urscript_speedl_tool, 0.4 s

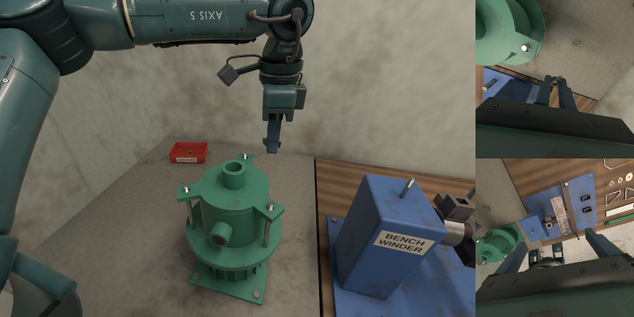R 329 37 206, 0 100 0, 93 0 -36, 110. L 68 206 353, 1 100 1, 10 -2 99, 16. Base. Head 21 34. Camera 419, 0 57 82, 100 0 0

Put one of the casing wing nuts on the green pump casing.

speedl(in_tool([0.000, 0.000, 0.000, 0.00, 0.00, 0.00]), a=5) # right
rq_move(0) # right
speedl(in_tool([0.002, -0.209, -0.084, 0.01, 0.00, 1.23]), a=5) # left
rq_move(255) # left
set_base([0.000, 0.000, 0.000])
set_head([0.00, 0.00])
